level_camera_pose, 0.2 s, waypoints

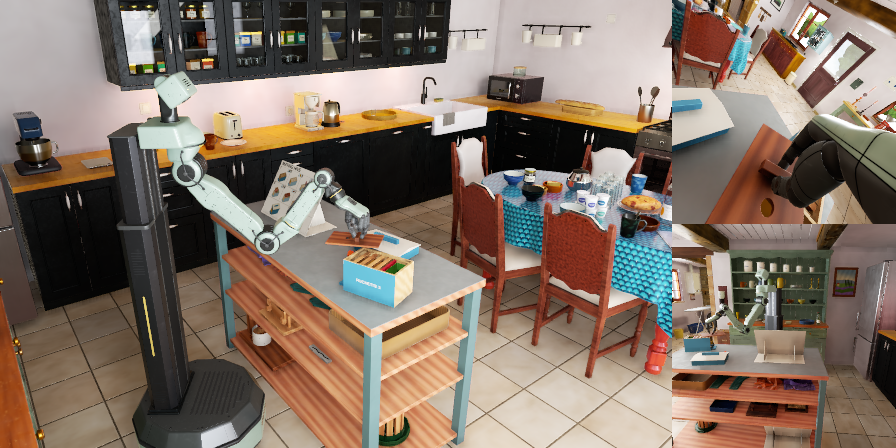R 83 822 1859, 4 100 -4, 93 -5 -35, 2, tips 20 41 148, 21 71 150, 8 53 77, -13 51 68. Base. Camera 1007, 0 39 92, 100 1 0
R521705715504600496593495465002t500500500i500500500m500500500r500500500 B500500500

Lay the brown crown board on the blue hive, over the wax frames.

R529704702503600498588496453000t502519494i503481493
